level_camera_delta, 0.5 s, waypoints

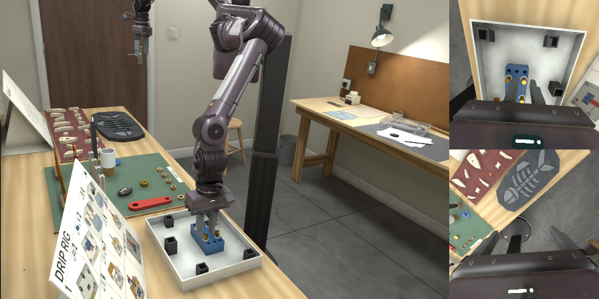R -363 262 1705, 0 100 0, 12 0 99, 110. L -5 580 806, 0 100 0, -87 0 -49, 24. Base. Camera 655, 3 39 92, 100 -8 0

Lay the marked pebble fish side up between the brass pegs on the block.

R500500501500500500500 L378490616494553498531 B500500500
